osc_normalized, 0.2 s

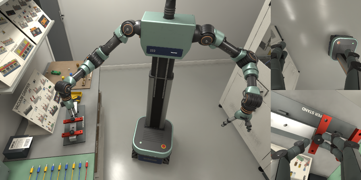R 470 -552 118, 3 2 -100, 68 73 3, 27, tips 0 -22 145, 12 22 146, -12 22 146. L 378 502 138, 0 0 -100, 0 -100 0, 126, tips 0 75 145, 12 -74 147, -12 -74 147. Base. Camera 1167 7 1046, -73 -14 -66, -19 98 1

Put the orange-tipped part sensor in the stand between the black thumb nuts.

[-0.029, -0.006, 0.002, 0.001, 0.009, 0.287, 0.58, 0.000, -0.021, 0.010, 0.000, 0.017, 0.010, 0.000, 0.015, 0.010, 0.000, 0.000, 0.000, 0.000, 0.000, 0.000, -1.00, 0.000, 0.000, 0.000, 0.000, 0.000, 0.000, 0.000, 0.000, 0.000, 0.000, 0.000, 0.000]
